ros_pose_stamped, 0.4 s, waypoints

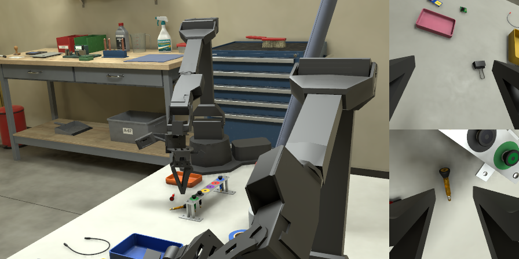R 187 -156 56, 9 20 -97, 3 98 21, 32. L 308 546 199, 64 -52 -57, -47 -85 24, 66. Camera 289 1048 551, -12 -95 -27, -99 14 -6
right_pose: {position: {x: 0.1865, y: -0.1557, z: 0.0557}, orientation: {x: 0.021, y: 0.993, z: 0.104, w: 0.044}}
right_gripper: {position: 0.0320}
left_pose: {position: {x: 0.3082, y: 0.5460, z: 0.1989}, orientation: {x: 0.869, y: -0.171, z: 0.411, w: 0.216}}
left_gripper: {position: 0.0660}

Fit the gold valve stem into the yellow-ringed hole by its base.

right_pose: {position: {x: 0.1860, y: -0.1560, z: 0.0511}, orientation: {x: 0.021, y: 0.993, z: 0.105, w: 0.044}}
right_gripper: {position: 0.0302}
left_pose: {position: {x: 0.3083, y: 0.5460, z: 0.1992}, orientation: {x: 0.869, y: -0.171, z: 0.411, w: 0.216}}
